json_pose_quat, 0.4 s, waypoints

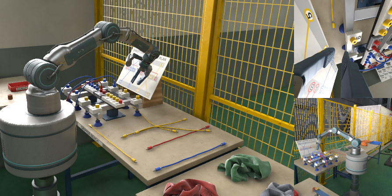R 649 327 1032, -30 43 -85, -89 19 41, 24. Base. Camera -146 -1365 1599, 44 83 -34, 89 -46 4
{"arm": {"position": [0.649, 0.327, 1.032], "rotation": [0.009, -0.577, 0.770, 0.270], "gripper": 0.024}, "base": [0.000, 0.000, 0.000]}

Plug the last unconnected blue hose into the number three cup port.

{"arm": {"position": [0.673, 0.235, 1.017], "rotation": [-0.033, -0.245, 0.934, 0.257]}}
